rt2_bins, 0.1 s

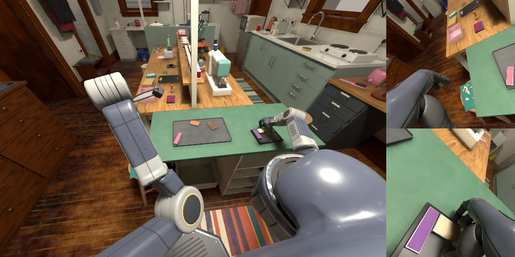R 405 -695 15, -6 -4 -100, 95 -31 -4, 20, tips 17 22 107, 17 69 108, 6 45 63, -10 42 56, -22 42 51. L 510 -12 272, 0 0 -100, -100 0 0, 96, tips 15 12 123, 21 -106 124, 4 -106 125, -13 -107 122, -28 -104 102. Camera 105 -40 617, 62 -32 -71, -45 -89 0

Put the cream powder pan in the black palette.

0 128 128 127 125 117 128 243 128 128 128 128 128 128 128 128 128 128 128 128 128 128 128 128 128 128 128 128 128 0 128 128 128 128 128 128 128 128 128 128 128 128 128 128 128
